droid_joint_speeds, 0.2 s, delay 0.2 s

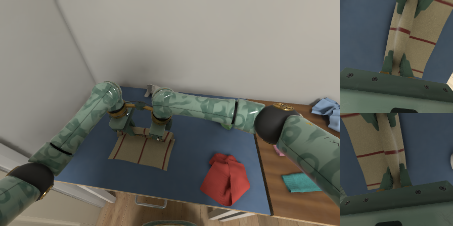R joints 68 6 -88 77 89 -84 15, 456 58 833, 3 21 -98, 99 -17 -1, 17. L joints 37 20 -34 89 88 -125 -21, 472 155 833, -4 -20 -98, -99 17 1, 17. Torso joints 354. Base. Head 0 52. Camera 135 0 1383, 62 0 -79, 0 -100 0

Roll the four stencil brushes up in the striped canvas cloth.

[0.03, -0.04, 0.05, -0.18, 0.04, 0.01, -0.13, 0.90, 0.11, -0.12, 0.06, -0.23, -0.05, -0.02, -0.10, 0.90, -0.002, 0.000, 0.000, 0.00, 0.00, 0.00]
